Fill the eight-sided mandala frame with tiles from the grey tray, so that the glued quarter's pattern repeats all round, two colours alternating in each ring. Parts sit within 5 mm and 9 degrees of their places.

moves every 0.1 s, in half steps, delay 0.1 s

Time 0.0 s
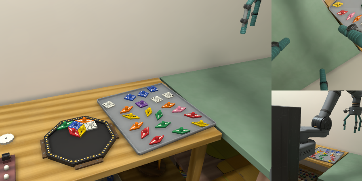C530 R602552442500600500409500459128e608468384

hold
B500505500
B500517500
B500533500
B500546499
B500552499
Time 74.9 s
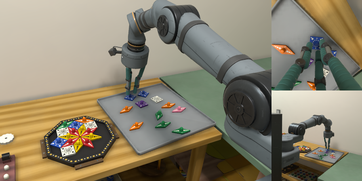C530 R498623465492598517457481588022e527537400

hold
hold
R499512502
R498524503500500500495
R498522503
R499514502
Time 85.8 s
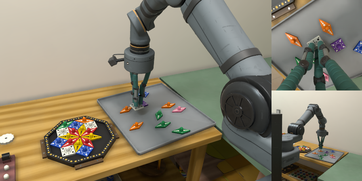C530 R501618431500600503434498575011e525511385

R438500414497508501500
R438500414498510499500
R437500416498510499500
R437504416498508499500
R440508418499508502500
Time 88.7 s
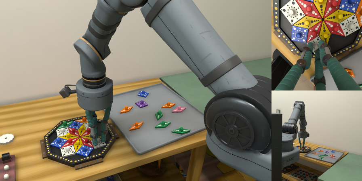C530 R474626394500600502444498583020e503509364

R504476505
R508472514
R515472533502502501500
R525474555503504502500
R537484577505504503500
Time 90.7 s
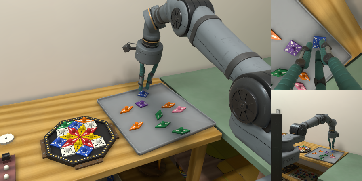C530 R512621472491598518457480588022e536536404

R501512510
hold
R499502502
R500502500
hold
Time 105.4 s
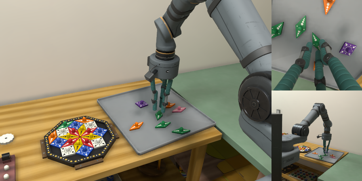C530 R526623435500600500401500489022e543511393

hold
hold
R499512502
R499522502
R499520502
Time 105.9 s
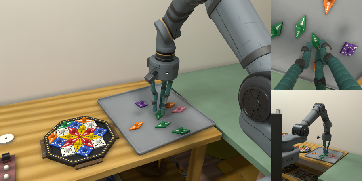C530 R526626435500600500401500489022e542512394

R500512500500500500487
R500506500
hold
R500502500
hold
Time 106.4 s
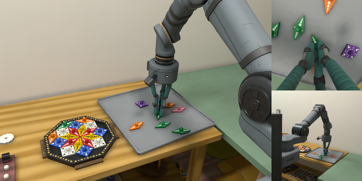C530 R526627435500600500401500489011e542513395

hold
R500494500498500499497
R498486499
R495474497500498500500
R488468493500496500500
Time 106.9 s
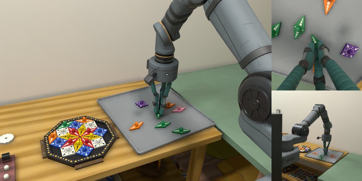C530 R525624435500600500401500488011e542512394

R469468481500490500500
R449472468500482500500
R430482457500474500500
R417490448500470500500
R413496444500470500500
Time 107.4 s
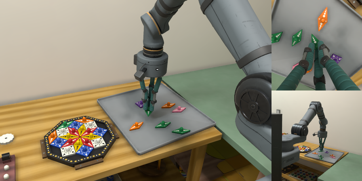C530 R510618426500600500405500470011e533507386

R412500445500470500500
R412500445498468499500
R412500445497468501500
R413500444499468502500
R414500445501468503500
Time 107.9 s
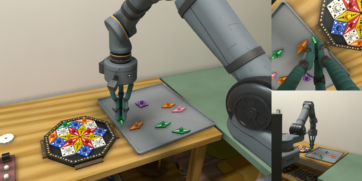C530 R486618411500600500418500443011e518508377

R413500444500468500500
R410500444500468500500
R411500447499470502500
R412500445499470502500
R413504446501468503500
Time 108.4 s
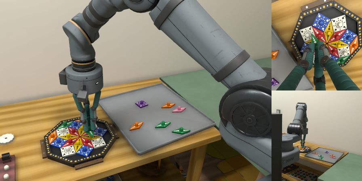C530 R462618396500600499439499421011e503513367

R415508447502470501500
R425512454500474500500
R440516463499478502500
R463518480501486503500
R482518491501494503500
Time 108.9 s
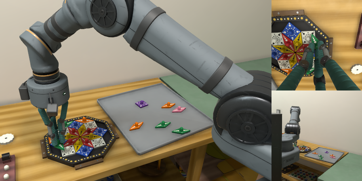C530 R444622385500600500458500409011e491522360

R493514496
R498508499
R502504501
hold
R500500500
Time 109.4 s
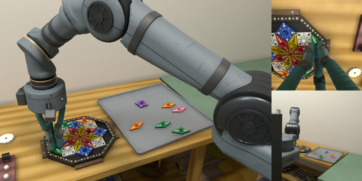C530 R443624384499600500459499409011e490523360

hold
hold
R500508500501498498500
R500514500
R500514500
R499510502500500500507
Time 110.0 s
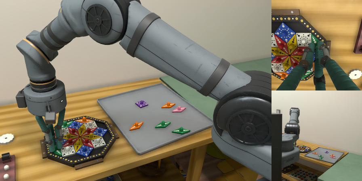C530 R443626384500600500459500409011e489525360

hold
hold
hold
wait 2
R502494501500500500504
R502486501
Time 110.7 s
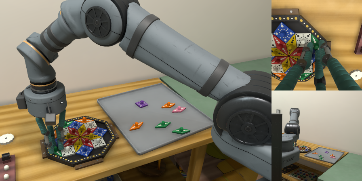C530 R443626384500600500459500409018e489525360

R503476502500502500500
R511470505500504500500
R527470514500512500500
R542474524500520500500
R558484531498528499500
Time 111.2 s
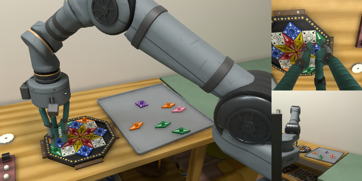C530 R448619387500600500451500413022e494518361

R568492538498532499500
R575498539500534500500
R575500539500536500500
R573500538499536497500
R574500541499534497500
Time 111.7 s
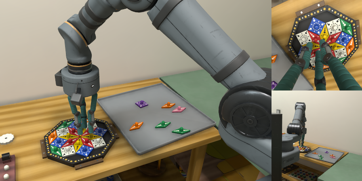C530 R468618398500600500426500433022e507510368

R574500541500534500500e551486532
R574500541500534500500
R575500542500536500500
R572500540498534499500
R573502538498534499500
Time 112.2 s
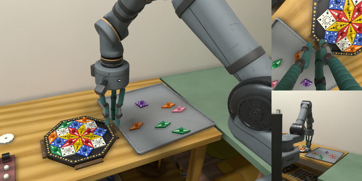C530 R488618409500600500408499461022e520506376

R573508538501534498500
R563512535501530498500
R547514527500524500500
R532516517500514500500
R516516508500506500500
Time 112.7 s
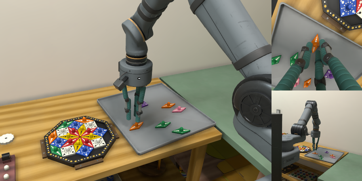C530 R503621417499600500401499484022e529506382

R505512503
R499508502
hold
R500502500
hold
hold
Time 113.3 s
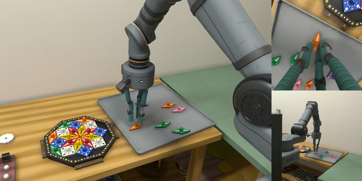C530 R504623417500600500401500485022e529508383

R500510500
R502522501
R502522501
R502512501500500500487
R500506500
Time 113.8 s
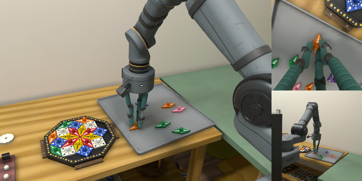C530 R504627417500600500401500485021e528510385

hold
R500502500
hold
hold
R500500500500500500497
hold
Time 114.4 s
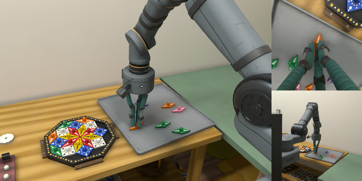C530 R504627417500600500401499485011e528510385

hold
R500494500
R500484500
R498474496500502500500
R489468491500506500500
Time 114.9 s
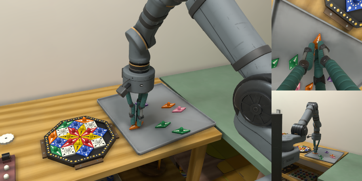C530 R504625417499600500401499485011e529508383

R473466476500512500500
R457470464500518500500
R440482449498526499500
R430492438498530499500
R425498435500532500500
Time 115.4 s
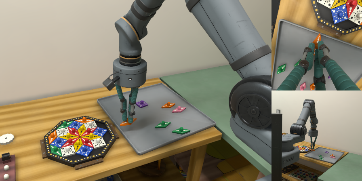C530 R493618408500600500400500503011e521504374

R425500435500534500500
R425500435500534500500
R424500437500532500500
R425504435499532502500
R427508436499532502500
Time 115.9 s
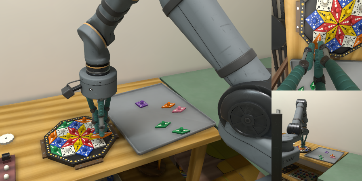C530 R472618390500600500406500533011e507505362

R438512445499528502500
R449514457499522502500
R469518474500514500500
R484518488500508500500
R495514497
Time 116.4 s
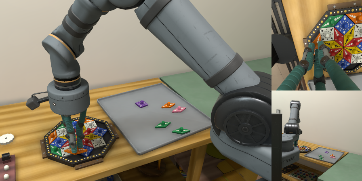C530 R459622378500600500415500552011e497509356

R499508502
hold
hold
hold
R500508500502500501500
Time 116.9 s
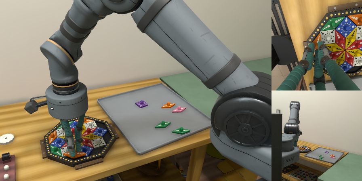C530 R459624378500600500415500553011e497510357

R498516499
R499516497
R500510500500502500507
R500504500
R500500500500500500500
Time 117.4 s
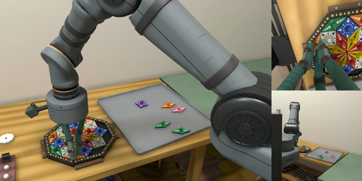C530 R458627378499600500415499553018e496511357

R500500500
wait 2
R500494500500500500504
R500486500
R505476503
R512470507
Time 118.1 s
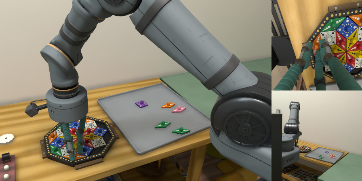C530 R458624378499600500415499553022e497510356

R529470518500502500500
R548472529500504500500
R566482541500506500500
R579492547498506499500
R584498550498508499500
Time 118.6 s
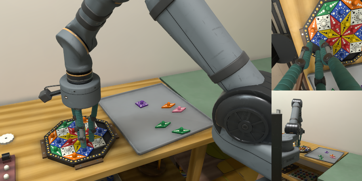C530 R471618385499600501417499556022e508503361

R583500552498508499500
R583500552501506498500
R584500550501506498500
R584500550500506500500
R584502550498508499500
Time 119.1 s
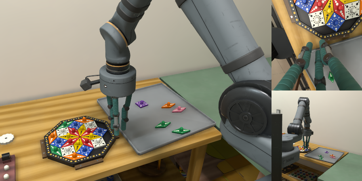C530 R494618399499600500421499561022e523500371

R583502552499508497500
R583500552501506498500
R583502552500506500500
R581506548500508500500
R572512543
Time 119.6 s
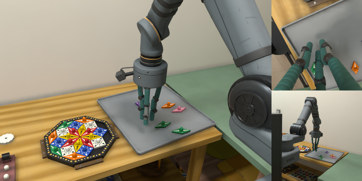C530 R517618413499600500425500566022e538500380

R554516534501504498500
R534516521
R517516511501502498500
R507512504
R501508503
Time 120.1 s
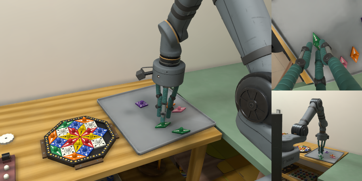C530 R528622419500600500427500568022e542502385

R500504500500500500500
hold
R500500500
hold
R500502500
R500512500
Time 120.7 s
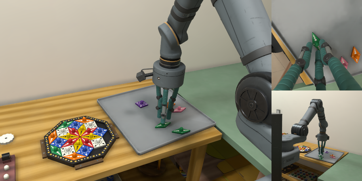C530 R528623420500600500427500568022e542503386

R499520502
R499520502
R499512502500500500487
R500506500
hold
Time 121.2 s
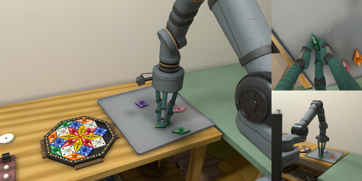C530 R528627420500600500427500568020e541505388

R500502500
hold
hold
R500500500500500500497
hold
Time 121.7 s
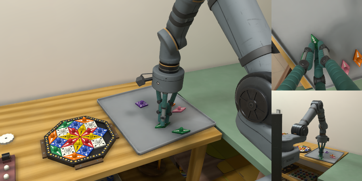C530 R528627420500600500427500568011e541505388

hold
R500494500
R500486500
R498474496
R489468491500498500500
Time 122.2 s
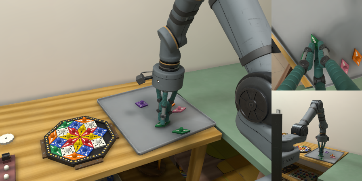C530 R528624420500600500427500569011e542503386

R469468478500494500500
R447472467500492500500
R428482453500488500500
R416490446500486500500
R411496442498486499500
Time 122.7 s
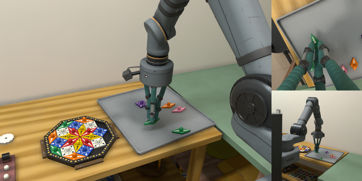C530 R512618410500600500421499562011e533499377

R411500442498486499500
R412502441500486500500
R411500442499486502500
R411502442499486502500
R414508445499486502500
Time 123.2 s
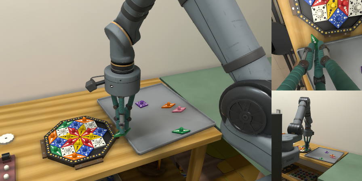C530 R488618394500600500414500551011e517501367

R425512451500488500500
R440516460500490500500
R464518475
R481518488501498503500
R494512499
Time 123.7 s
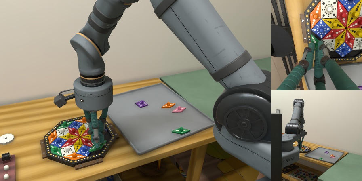C530 R474622385500600500410500544011e506505362

R500508500
R500504500
hold
hold
hold
R500504500498500499500
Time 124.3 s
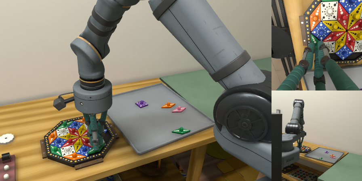C530 R474624385500600500410500544011e506505362

R500508500
R500510500
R500510500
R501510498
R500508500500500500507
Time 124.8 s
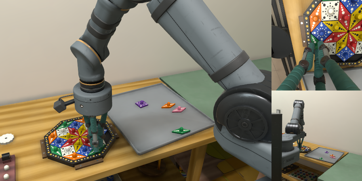C530 R474626385500600499410500544011e505507363

hold
hold
hold
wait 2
R500494500500500500504
R500486500
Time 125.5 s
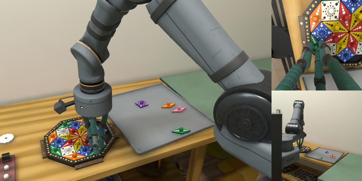C530 R474626385500600499410500544018e505507363

R505476503
R510472511500502500500
R527470529500508500500
R544474546500512500500
R560484566500516500500
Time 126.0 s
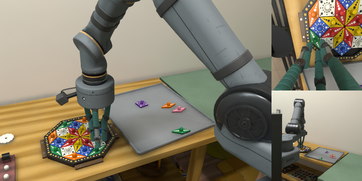C530 R478619389500600500412500547022e511503364

R570494576500518500500
R574498581500520500500
R577500581500520500500
R577500581500520500500
R576500582501520498500
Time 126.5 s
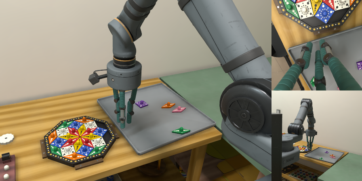C530 R498618410499600499422500562022e525503378

R574500581501518498500
R574500581500518500500
R577500581500520500500
R577502581503520499500
R574504581503520499500
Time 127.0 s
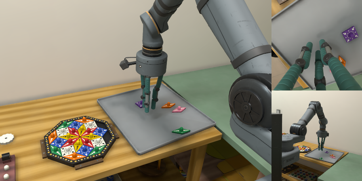C530 R519618432500600499435500576022e539509391

R571506579501520498500
R562512567500516500500
R552516556502512501500
R532516536503508499500
R514514518
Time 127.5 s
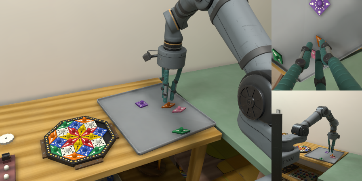C530 R536621450500600499447500585022e549519401

R503512507
R502508501
R500504500
hold
hold
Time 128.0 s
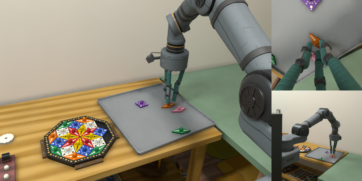C530 R537623452500600500448500585022e549520402

R498512499
R496522500
R497520501
R499512502500502500487
R500506500
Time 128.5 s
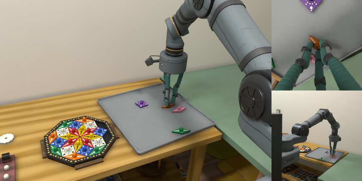C530 R537627452500600500448500585022e548523403

R500504500
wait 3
R500500500500500500497
hold
hold
R500494500
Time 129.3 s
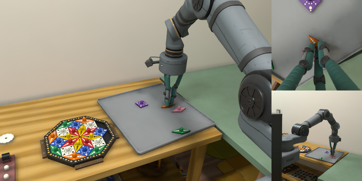C530 R537628452500600500448500586011e548523403

R501484498
R498474496500498500500
R493468493500494500500
R478466482500488500500
R465470469500480500500
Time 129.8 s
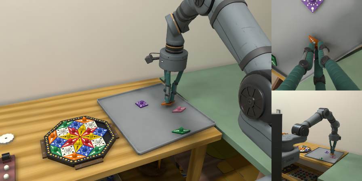C530 R536621451500600500446500584011e547518400

R452482456500472500500
R443492448500468500500
R440498444498466499500
R440498444498466499500
R439500443497464501500
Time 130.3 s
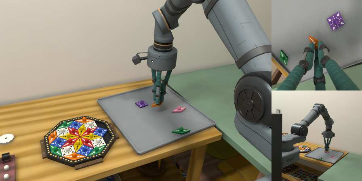C530 R521618438500600500424500565011e538510391

R439500446499466502500
R440500444500466500500
R442500445500466500500e470490472
R440500444498464499500
R442500445497466501500
